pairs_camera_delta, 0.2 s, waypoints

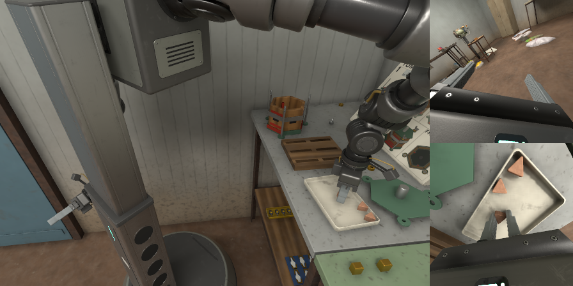R 373 154 714, 4 82 57, -51 51 -69, 21. L -557 267 846, -68 55 -49, -46 20 86, 110. Base. Camera 1422, -5 -82 -57

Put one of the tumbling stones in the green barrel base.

R: position x=+0 y=-9 z=-5 grip=-21 | L: position x=+0 y=+0 z=+0 | base forward=+0 left=+0 turn_left=+0.0
